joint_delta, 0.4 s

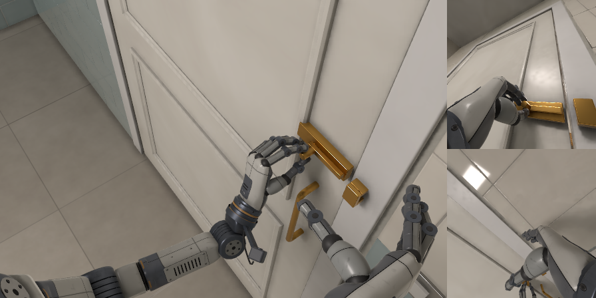R joints 97 41 -54 124 -135 76 -39, 467 -14 1608, 50 85 -15, 86 -50 4, 96, tips 15 -12 123, 21 106 124, 4 106 125, -13 107 122, -28 104 102. L joints 22 9 -15 68 42 46 2, 621 200 1298, 99 -12 11, 4 -50 -86, 13, tips 15 -32 125, 21 -60 126, 4 -60 125, -13 -60 122, -28 -61 109. Torso joints 846. Camera 200 -129 2095, 32 45 -84, 81 -58 0

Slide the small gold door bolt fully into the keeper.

R500500500499500499500500 L510498498486499503504487t502489496i499507498m500502499r500504500l500504500
